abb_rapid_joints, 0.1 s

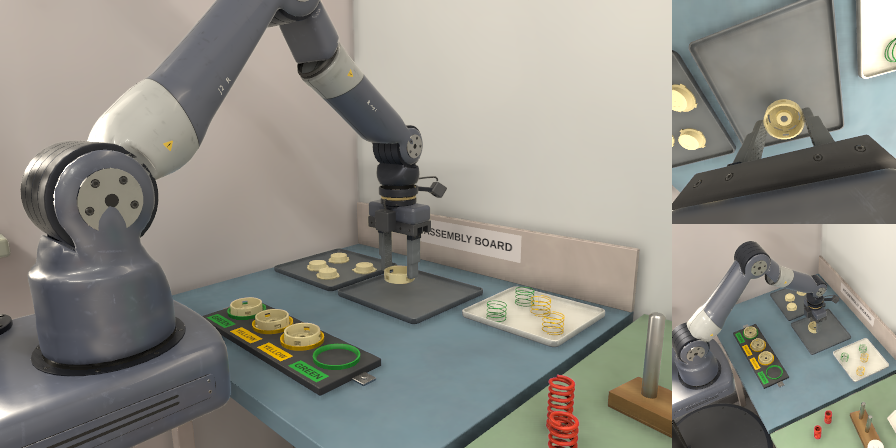R joints -3 53 75 0 51 3, 580 28 63, 1 1 -100, 0 -100 -1, 54. Torso joints 522. Base. Camera -101 -600 365, 63 74 -23, 76 -65 -4
MoveAbsJ [-2.9,53.2,75.2,0.4,51.2,2.7], vmax, fine, tool0;
g_MoveTo 53.7;
Set_torso [522.4];
Set_base [0.0,0.0,0.0];

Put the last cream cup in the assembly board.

MoveAbsJ [-0.8,47.8,86.3,0.2,45.7,0.7], vmax, fine, tool0;
g_MoveTo 51.8;
Set_base [0.0,-0.1,0.0];
